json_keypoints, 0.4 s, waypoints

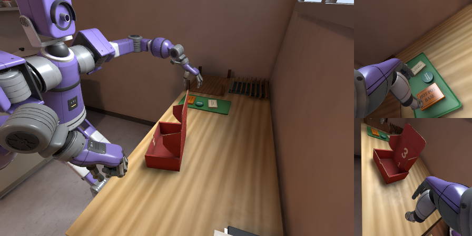R 488 -262 993, -7 -6 -100, 75 66 -9, 25, tips 15 19 124, 15 74 126, 6 44 74, -10 40 66. L 496 480 936, 0 0 -100, -100 -3 0, 67, tips 15 -6 124, 21 -88 125, 4 -88 125, -12 -89 122. Base. Camera 756 -445 1372, -30 75 -59, 93 36 -2
{"right": {"points": [495.4, -255.4, 1112.5, 470.8, -276.9, 994.9, 504.3, -247.4, 991.0], "thumb": [15.1, 19.1, 124.3], "index": [15.2, 74.3, 125.6], "middle": [6.5, 43.6, 74.0], "ring": [-10.0, 40.3, 66.0]}, "left": {"points": [496.1, 480.1, 1056.3, 452.4, 478.1, 936.4, 539.2, 481.1, 936.2], "thumb": [14.9, -6.0, 124.5], "index": [21.0, -87.7, 125.2], "middle": [4.3, -88.1, 125.2], "ring": [-12.0, -88.7, 122.0]}, "base": [0.0, 0.0, 0.000]}

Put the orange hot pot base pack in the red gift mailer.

{"right": {"points": [495.4, -255.2, 1112.2, 470.8, -276.7, 994.6, 504.3, -247.2, 990.7], "thumb": [15.2, 19.0, 124.8], "index": [15.2, 74.4, 125.6], "middle": [6.4, 43.7, 74.1], "ring": [-10.0, 40.3, 66.1]}, "left": {"points": [494.7, 480.0, 960.1, 450.7, 477.5, 840.3, 537.8, 481.3, 840.0], "thumb": [15.0, -5.7, 124.7], "index": [21.0, -87.9, 125.2], "middle": [4.3, -88.4, 125.1], "ring": [-12.1, -88.5, 122.0]}}
